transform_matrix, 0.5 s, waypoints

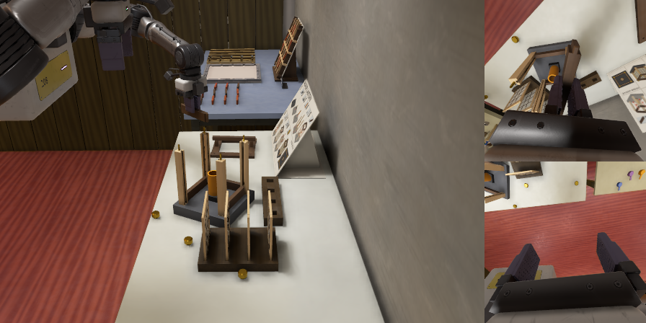R 319 -227 643, 0 0 -100, 9 -100 0, 94. L 373 357 325, 0 1 -100, 71 70 1, 13. Base. Camera 577 -1088 854, -3 89 -45, 100 2 -2
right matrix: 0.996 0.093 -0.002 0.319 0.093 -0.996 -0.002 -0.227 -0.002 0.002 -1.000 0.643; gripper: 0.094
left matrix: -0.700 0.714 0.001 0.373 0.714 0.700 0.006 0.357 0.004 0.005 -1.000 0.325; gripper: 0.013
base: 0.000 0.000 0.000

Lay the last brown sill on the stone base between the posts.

right matrix: 0.996 0.093 -0.002 0.319 0.093 -0.996 -0.002 -0.227 -0.002 0.002 -1.000 0.642
left matrix: -0.881 0.473 -0.001 0.397 0.473 0.881 -0.003 0.248 -0.001 -0.003 -1.000 0.335; gripper: 0.000
